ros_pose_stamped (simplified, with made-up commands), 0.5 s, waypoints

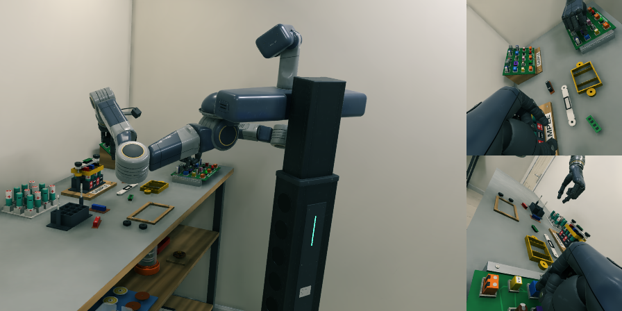R 517 55 50, -17 36 -92, -23 89 39, 0, tips 21 44 80, 17 49 125, 6 44 75, -10 40 66, -22 38 60. L 404 410 169, 0 0 -100, -82 58 0, 11, tips 15 -28 124, 15 -65 125, 6 -43 74, -10 -40 66, -21 -39 59. Base. Camera -1182 1041 650, 79 -56 -26, -56 -82 9
right_pose: {position: {x: 0.5172, y: 0.0552, z: 0.0505}, orientation: {x: 0.129, y: -0.971, z: -0.192, w: 0.061}}
right_gripper: {position: 0.0000}
right_thumb: {thumb_x: 0.0209, thumb_y: 0.0443, thumb_z: 0.0802}
right_index: {index_x: 0.0170, index_y: 0.0488, index_z: 0.1247}
right_middle: {middle_x: 0.0061, middle_y: 0.0435, middle_z: 0.0746}
right_ring: {ring_x: -0.0099, ring_y: 0.0399, ring_z: 0.0664}
right_little: {little_x: -0.0218, little_y: 0.0385, little_z: 0.0600}
left_pose: {position: {x: 0.4037, y: 0.4097, z: 0.1695}, orientation: {x: 0.459, y: -0.888, z: 0.000, w: 0.001}}
left_gripper: {position: 0.0107}
left_thumb: {thumb_x: 0.0154, thumb_y: -0.0285, thumb_z: 0.1240}
left_index: {index_x: 0.0151, index_y: -0.0653, index_z: 0.1254}
left_middle: {middle_x: 0.0059, middle_y: -0.0431, middle_z: 0.0736}
left_ring: {ring_x: -0.0097, ring_y: -0.0399, ring_z: 0.0660}
left_little: {little_x: -0.0212, little_y: -0.0390, little_z: 0.0592}
base: {forward: 0.0000, left: 0.0000, turn_left: 0.000}

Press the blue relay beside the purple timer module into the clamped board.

right_pose: {position: {x: 0.5176, y: 0.0542, z: 0.0237}, orientation: {x: 0.133, y: -0.973, z: -0.175, w: 0.064}}
right_thumb: {thumb_x: 0.0209, thumb_y: 0.0446, thumb_z: 0.0803}
right_index: {index_x: 0.0165, index_y: 0.0474, index_z: 0.1243}
right_middle: {middle_x: 0.0057, middle_y: 0.0432, middle_z: 0.0741}
right_ring: {ring_x: -0.0104, ring_y: 0.0403, ring_z: 0.0664}
right_little: {little_x: -0.0217, little_y: 0.0385, little_z: 0.0599}
left_pose: {position: {x: 0.4063, y: 0.4104, z: 0.1684}, orientation: {x: 0.458, y: -0.889, z: 0.000, w: 0.003}}
left_gripper: {position: 0.0101}
left_thumb: {thumb_x: 0.0155, thumb_y: -0.0285, thumb_z: 0.1240}
left_index: {index_x: 0.0156, index_y: -0.0648, index_z: 0.1253}
left_middle: {middle_x: 0.0057, middle_y: -0.0433, middle_z: 0.0738}
left_little: {little_x: -0.0213, little_y: -0.0389, little_z: 0.0589}
